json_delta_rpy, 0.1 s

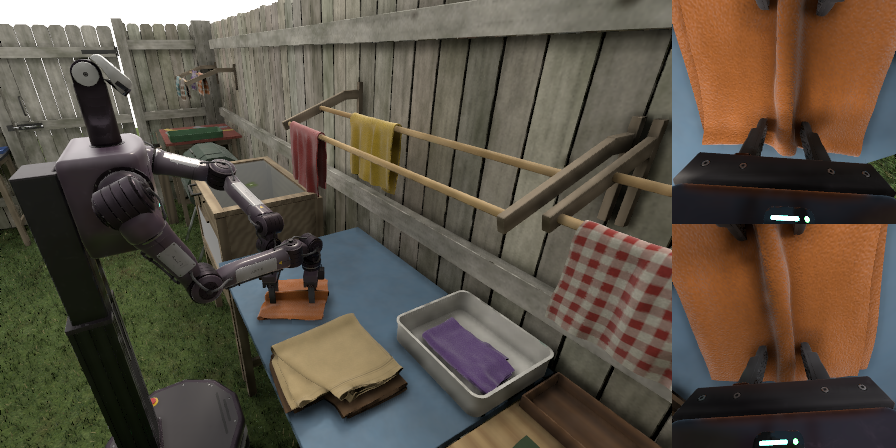R 554 -140 19, 0 0 -100, 49 87 0, 46. L 432 -75 19, 0 0 -100, -49 -87 0, 45. Base. Camera 150 -1094 811, 42 79 -44, 88 -47 -1

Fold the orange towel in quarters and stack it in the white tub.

{"right": {"rotation": {"roll": -0.2, "pitch": -0.1, "yaw": 0.0}, "grip": 0.39}, "left": {"grip": 0.40}}
